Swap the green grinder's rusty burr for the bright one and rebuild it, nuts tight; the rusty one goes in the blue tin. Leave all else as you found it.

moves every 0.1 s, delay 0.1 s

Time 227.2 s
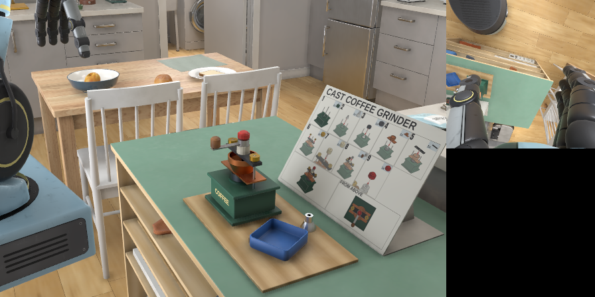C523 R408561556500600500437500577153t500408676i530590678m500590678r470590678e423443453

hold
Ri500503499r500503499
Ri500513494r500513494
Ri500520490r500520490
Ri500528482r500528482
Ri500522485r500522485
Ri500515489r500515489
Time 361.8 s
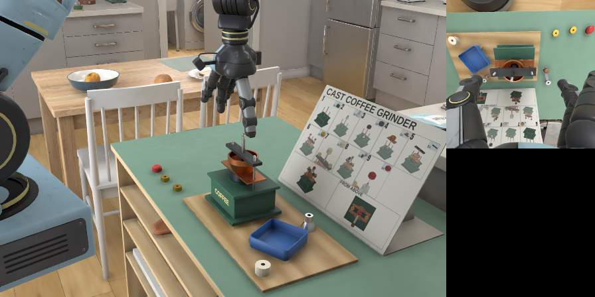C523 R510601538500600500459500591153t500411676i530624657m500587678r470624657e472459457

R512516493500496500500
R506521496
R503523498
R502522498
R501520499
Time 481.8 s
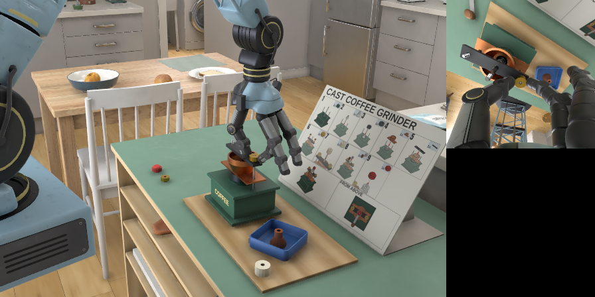C523 R520617522500600500584500446021t500477675i530598675m500521678r470601674e462463471

R500500499500447501500t500498500r500502499
R499500500500446501500t500498500m500501500r500503498
R500500500500446500500r500505497
R500500500500446500500t500499500r500503498
R500500500500446501500i500507496m500501500r500507496
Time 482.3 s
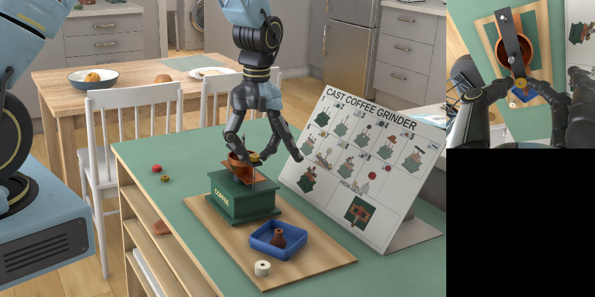C523 R520618522500600500593500536025t500474675i530598675m500523678r470597677e472462463

R500500500500447501500i500527482m500499500r500525483
R500500500500447500500t500503500m500496500r500528480
R500500500500447500500t500504500r500522483
R500500500500458500500m500499500
R501500499500478501500t500501500i500501499m500497499r500503497
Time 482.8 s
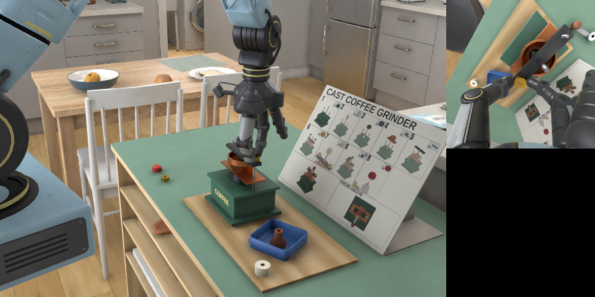C523 R520617522500600500526500596022t500476676i530624658m500521678r470622659e480463455

R500500500500505501500t500505498i500497502m500491497r500496503
R500500500500532500500t500505498i500494505m500489496r500493506
R499500500500548500500t500507498i500493506m500487496r500492506
R499500500500554500500t500508498i500492506m500487496r500492506
R500500500500554500500t500508497i500492506m500486495r500492506
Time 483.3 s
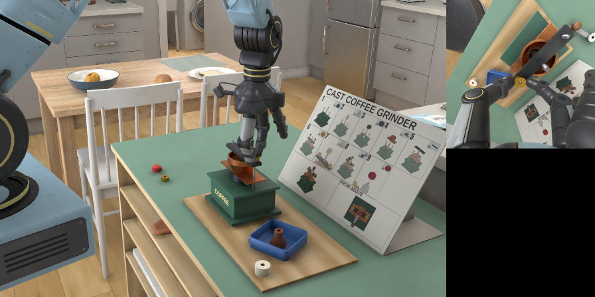C523 R520617522500600500558500581020t500477675i530619662m500520678r470617663e476463459

R500500499499554499500t500509497i500492506m500485495r500492505
R500500499499554499500i500492505r500492505e482499515
R500500500500554500500i500492505r500492505
R500499499500553500500t500508497i500493505r500492505
R500499500500553499500i500492504r500492505
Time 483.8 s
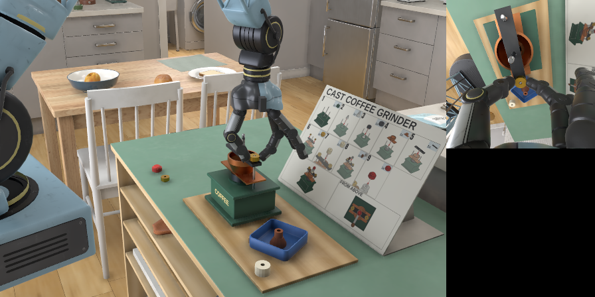C523 R520618522499600500600501499020t500477675i530606671m500520678r470606671e467462467

R499500500500553499500i500495503r500492504
R500499500500542499500t500504499i500499500m500492498r500498501
R501499502500523500500t500501500i500505497m500499500r500504497
R503500504500496499500t500500499i500505497m500502500r500506497
R503500504501469499500t500499500
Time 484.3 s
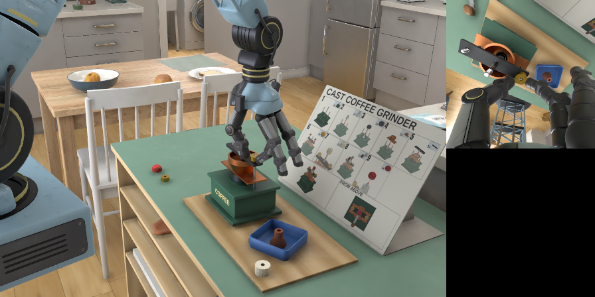C523 R519617521499600499578500438021t500476676i530603672m500520678r470601673e461463472

R503500503501452500500t500498500m500501500
R501500501501446500500m500500499
R500500500500446500500m500500499
R499499500500446500500
R500499500500446501500
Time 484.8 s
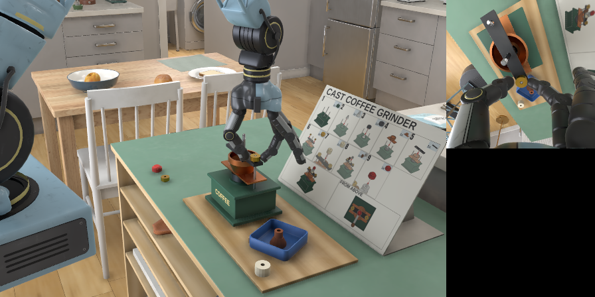C523 R520618522500600500599500517026t500475675i530605671m500524678r470604672e470462465

R500500500500446501500
R500500500500447501500i500511492r500515490
R500500500500447500500t500503500i500519486m500496500r500521485
R500500500500447500500t500501500m500498500r500518487
R500500499500458501500t500504499i500507495m500493498r500505495
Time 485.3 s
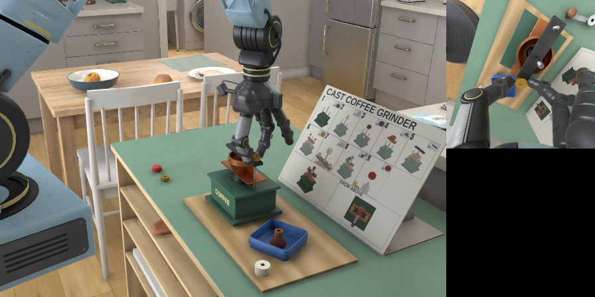C523 R520617522501600500543500590024t500476676i530618662m500523678r470619662e479463457

R500500500500478501500t500507498i500495504m500489496r500496503
R500500500500505500500t500508497m500487495r500492506
R500500500500532500500t500508498i500492506m500487496r500492506
R500499499500548500500i500492506r500492506
R500499499500554500500i500492506m500487496r500492505
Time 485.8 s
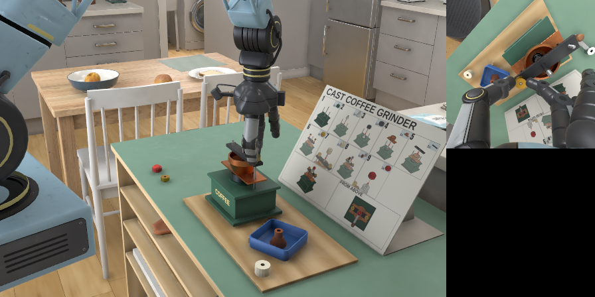C523 R520618522500600500542500591018t500479675i530615665m500520677r470615665e477463458

R500500499500554499500i500492505r500492505
R500500499500554499500i500492505m500486495r500492505e483498514
R500500499500554500500r500492505
R500500498500554500500i500493504r500492505
R499500498500554500500r500492504
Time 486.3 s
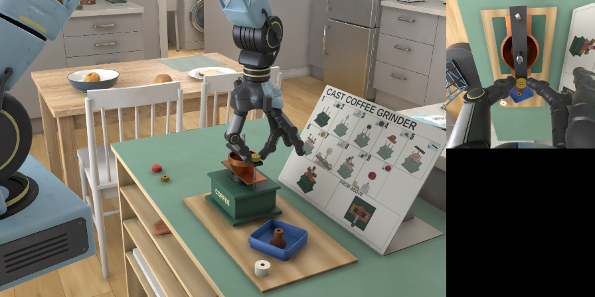C523 R520618522500600500598500519018t500479675i530605672m500521677r470603672e469462466

R499499499500554499500
R499500498499553500500
R499500499499542500500i500498501r500497501
R499500499500522500500
hold
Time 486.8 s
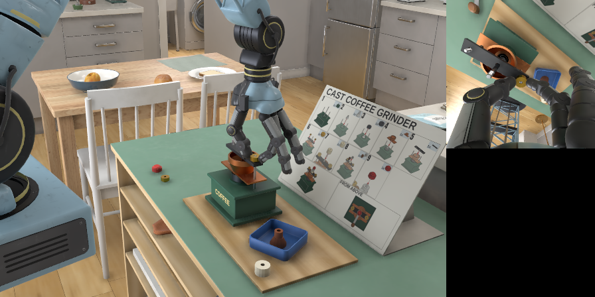C523 R520617522500600500579500439018t500479675i530600675m500521677r470596676e461463472

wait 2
Rt500503499m500493498
Rt500499500m500499500
Rm500501500
R499500499499500500500t500499500
Rt500499500m500501500
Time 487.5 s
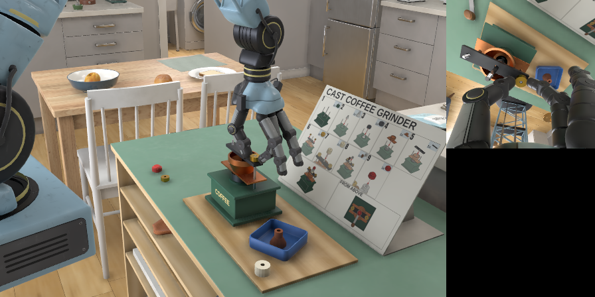C523 R520617522500600500578500437022t500478675i530599675m500522678r470595676e461463473

R500500500500500500500t500499500
Rt500494500i500502499m500505500r500502499
Rt500489500i500513492m500510500r500515492
Rt500488500i500519488m500510500r500520489
Ri500520486r500517490
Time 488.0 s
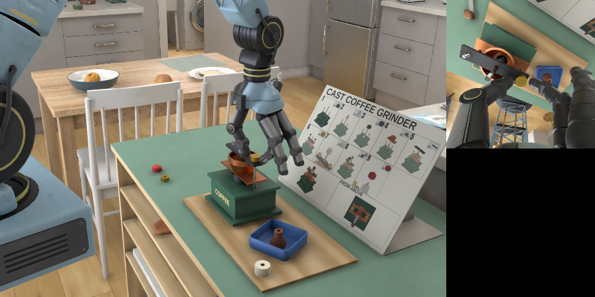C523 R520617522500600500578500437038t500469676i530609669m500530678r470606670e461463473

Ri500514490r500515490
Rt500498500i500508493r500512491
Ri500505496
Rr500504496
Rr500502498
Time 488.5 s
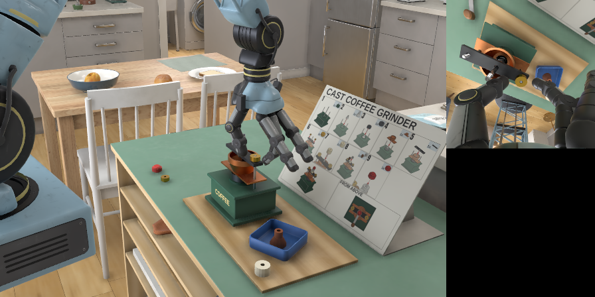C523 R520617522500600500578500437045t500465676i530624657m500533678r470623658e461463473

hold
hold
R500489500
R499477501
R495463504500498500500
R490458508500495500500t500501500m500498500
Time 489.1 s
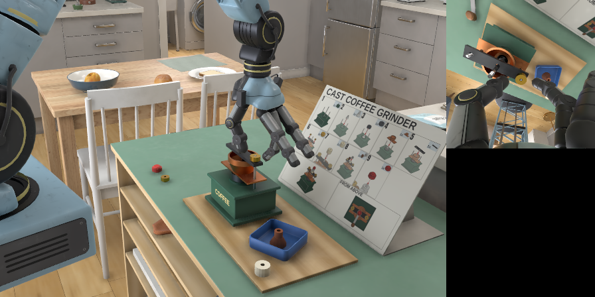C523 R520612522500600500578500438045t500465676i530624657m500533678r470624657e457459469

R481463518500489500500t500504500m500495500
R471475526500484500500
R465490531499481500500t500501500m500499500
R464501532499481500500t500503500m500495499r500499501
R465506532500481501500t500501500m500499500r500501500
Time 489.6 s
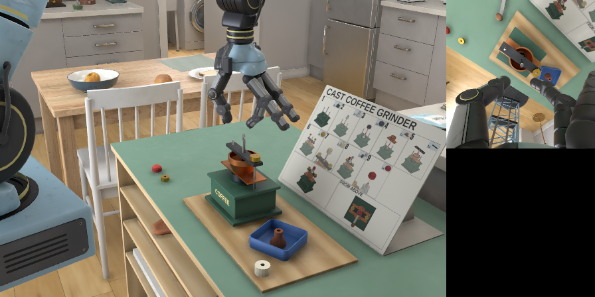C523 R507598533500600500591500458039t500468676i530624657m500529678r470624657e449455468

R465507532500480501500m500498500
R464507532500480500500t500505499i500498502m500493498r500497502
R464507532500481500500t500501500i500500499m500499500r500499500
R464507532501481500500m500502500r500502498
R465506532501481501500i500502498r500503497
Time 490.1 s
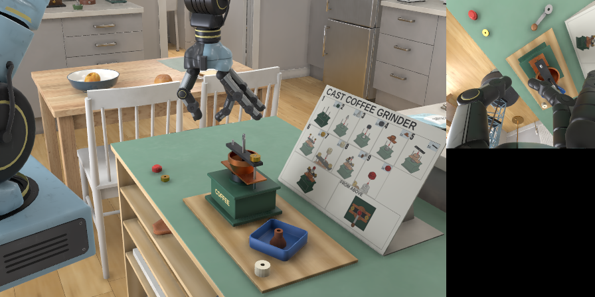C523 R489602550500600499600500491031t500471675i530622659m500524677r470619662e446458475

R464507531500481501500i500505496m500503501r500503497
R464507532500481500500i500505496r500505496
R464508531500481500500r500503497
R465511532501481500500r500503497
R468521529501482500500r500505496
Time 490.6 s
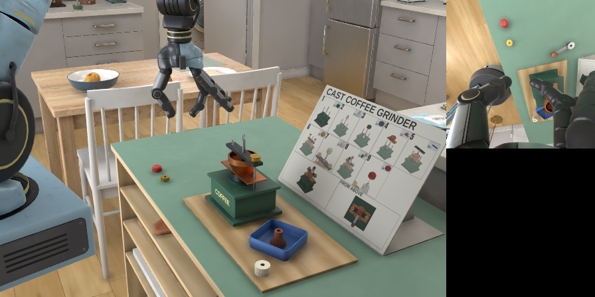C523 R471606566500600499597500525035t500470675i530624657m500528678r470620661e442464483

R471534526500484500500r500503497
R479545518500489501500r500506494
R489552510501494501500
R497556503r500505496
R499556500r500508493
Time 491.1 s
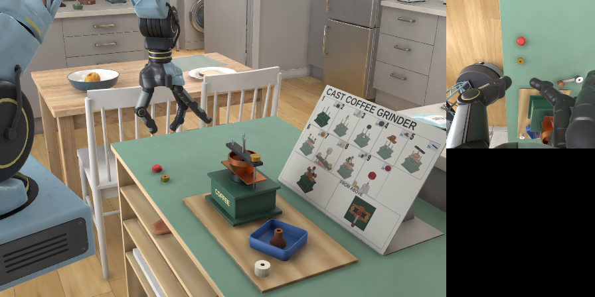C523 R461626576500600499590501544035t500470675i530624658m500528678r470619662e443478498

R500553499r500505496e508530522
R501547499r500504497e508528519
R501536498e506522515
R500525499e503515511
R500512499e501507505
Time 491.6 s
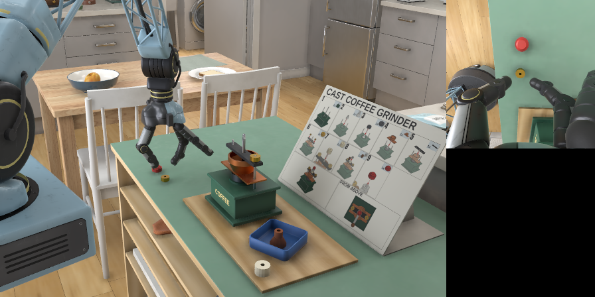C523 R460649576499600500590501544035t500470675i530624658m500528678r470624657e446490507

Re500503502
hold
R500499500
hold
R500504499
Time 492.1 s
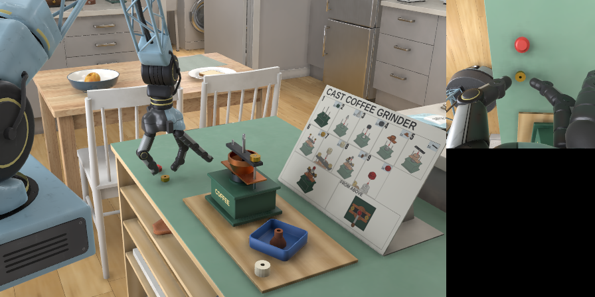C523 R460651576500600500590500544035t500470675i530624658m500528678r470624658e446491507

R501511499
R501516499t500502501i500501499m500496500
R501516500t500504501m500495500
R500511499t500504500m500495500
R500505499t500505500m500495500
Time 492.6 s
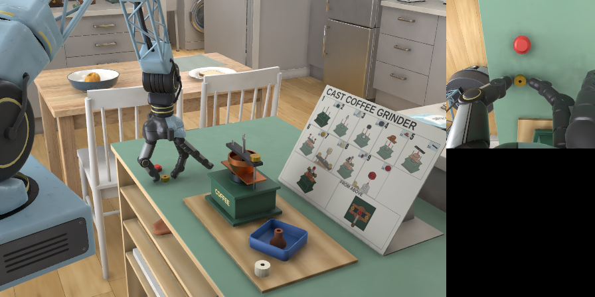C523 R461657576500600500590500544029t500473676i530623659m500524678r470624658e447495510

Rt500505500m500495500
Rt500505500m500495500
Rt500505500m500495500
Rt500506500m500499500
R500502500t500504499i500501499m500494498r500500499
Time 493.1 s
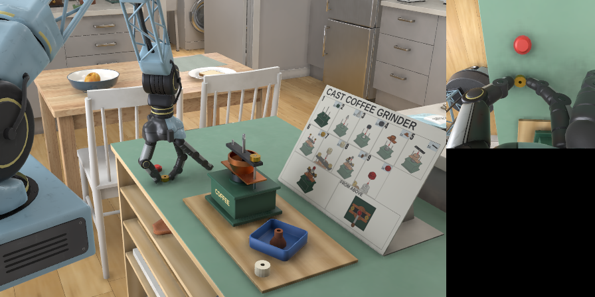C523 R461657576499600500590501544021t500476676i530623659m500520679r470624658e447495509

Rt500508497i500498502m500488495r500497503
R501502500500500499500t500510496i500494505m500482493r500493506
Rt500510496i500491507r500492507
Rt500511496i500491507r500491507
Ri500494505r500492506
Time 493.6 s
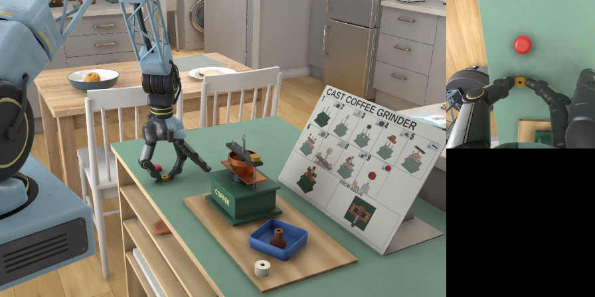C523 R461657576500600500590500544018t500477676i530612668m500518678r470614666e446495510

Ri500497502r500495504
R501500500i500498501r500497502
R501490499500499500500i500498501
R504478498500498500500i500497502
R511465494500493500500i500495503r500499501
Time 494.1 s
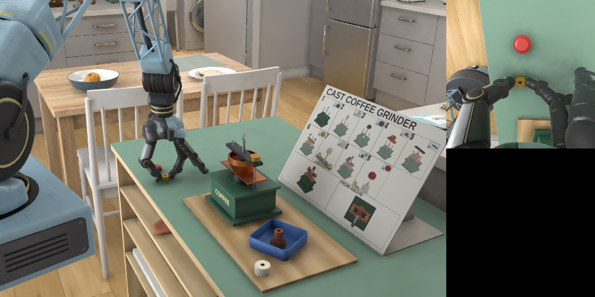C523 R461654575500600500589500545018t500477676i530607670m500518678r470608670e447492508

R518460489500487500500
R525463486500483500500
R528469483500481500500
R530473482499480500500i500498501r500501499
R530473482499480500500
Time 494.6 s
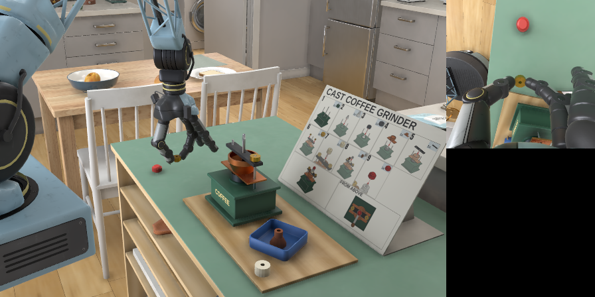C523 R473637568500600500573500569018t500477676i530603673m500518678r470606672e455480495

R530473483500480500500
R530474482500480501500
R530474483499480501500i500498501
R530473482499480500500
R529473482499480500500
